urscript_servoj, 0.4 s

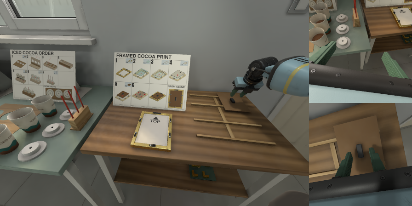R joints 135 66 -105 57 -93 64 21, 620 -670 70, 36 -21 -91, -47 -88 2, 40. L joints 42 65 23 133 -93 73 -9, 472 328 198, 67 -48 -56, -67 -72 -18, 110. Torso joints 273. Base. Camera 236 -30 430, 76 -28 -58, -35 -94 0
servoj([2.3610, 1.1516, -1.8315, 0.9916, -1.6202, 1.1201, 0.3608]) # right
rq_move(162) # right
servoj([0.7287, 1.1344, 0.4054, 2.3268, -1.6241, 1.2684, -0.1624]) # left
rq_move(0) # left
set_torso([0.273])
set_base([0.000, 0.000, 0.0000])

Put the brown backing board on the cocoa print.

servoj([2.3065, 1.1319, -1.8294, 0.9642, -1.6083, 1.0713, 0.3600]) # right
set_base([0.000, 0.000, 0.0001])
